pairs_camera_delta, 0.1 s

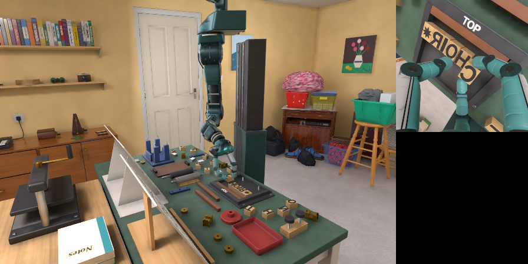R 143 188 1062, 28 95 -11, -41 23 89, 36, tips 0 -26 153, 23 13 153, -23 13 152. Base. Camera 526, -3 -97 -26

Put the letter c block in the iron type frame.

position x=-1 y=+9 z=+4 rotation rx=+0.0 ry=+0.0 rz=-0.1 grip=-14 thumb thumb_x=+0 thumb_y=+0 thumb_z=-1 index index_x=-8 index_y=-4 index_z=-3 middle middle_x=+7 middle_y=-4 middle_z=-3 | base forward=+0 left=+0 turn_left=+0.0
